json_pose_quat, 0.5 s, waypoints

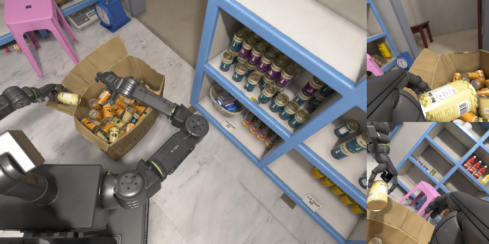R 541 -35 532, 25 33 -91, 60 69 41, 63, tips 13 2 105, 20 77 105, 5 77 106, -8 33 56, -18 33 50. L 538 182 439, 4 -42 -91, -99 12 -9, 47, tips 12 -9 105, 19 -69 106, 5 -68 105, -8 -35 47, -18 -35 43. Base. Camera -52 -316 1364, 45 -7 -89, -1 -100 7
{"right": {"position": [0.541, -0.035, 0.532], "rotation": [0.062, 0.339, 0.917, 0.203], "gripper": 0.063, "thumb": [0.013, 0.002, 0.105], "index": [0.020, 0.077, 0.105], "middle": [0.005, 0.077, 0.106], "ring": [-0.008, 0.033, 0.056], "little": [-0.018, 0.033, 0.050]}, "left": {"position": [0.538, 0.182, 0.439], "rotation": [0.127, 0.641, -0.737, 0.174], "gripper": 0.047, "thumb": [0.012, -0.009, 0.105], "index": [0.019, -0.069, 0.106], "middle": [0.005, -0.068, 0.105], "ring": [-0.008, -0.035, 0.047], "little": [-0.018, -0.035, 0.043]}, "base": [0.000, 0.000, 0.000]}

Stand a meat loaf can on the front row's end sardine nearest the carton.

{"right": {"position": [0.431, -0.023, 0.532], "rotation": [-0.388, 0.468, 0.782, 0.135], "index": [0.020, 0.078, 0.105], "ring": [-0.009, 0.034, 0.055], "little": [-0.018, 0.033, 0.049]}, "left": {"position": [0.538, 0.182, 0.440], "rotation": [0.126, 0.642, -0.737, 0.171], "gripper": 0.032, "thumb": [0.015, -0.045, 0.096], "index": [0.018, -0.050, 0.102], "middle": [0.004, -0.050, 0.100]}, "base": [0.000, 0.000, 0.001]}
